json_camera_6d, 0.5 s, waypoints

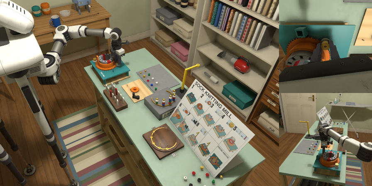R -154 -222 1646, 0 72 69, 69 50 -52, 23. Base. Camera 1083, 0 -72 -69
{"arm": {"position": [-0.154, -0.222, 1.646], "rotation": [0.727, -0.478, 0.494, 0.687, 0.503, -0.525], "gripper": 0.023}, "base": [0.000, 0.000, 0.000]}

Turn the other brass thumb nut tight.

{"arm": {"position": [-0.155, -0.220, 1.647], "rotation": [0.934, 0.250, -0.256, -0.358, 0.648, -0.672], "gripper": 0.015}, "base": [0.000, 0.000, 0.000]}
